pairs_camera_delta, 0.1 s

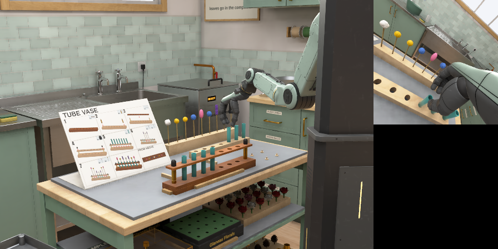R 198 -13 2120, -4 96 27, -64 -23 74, 26, tips 20 33 149, 31 79 150, 8 79 150, -13 48 79. Base. Camera 592, -1 -98 -22

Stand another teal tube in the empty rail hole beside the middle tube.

position x=-1 y=+5 z=-1 rotation rx=+0.4 ry=+0.0 rz=+0.0 grip=-1 thumb thumb_x=+0 thumb_y=+0 thumb_z=+0 ring ring_x=+0 ring_y=+0 ring_z=+0 | base forward=+0 left=+0 turn_left=+0.0
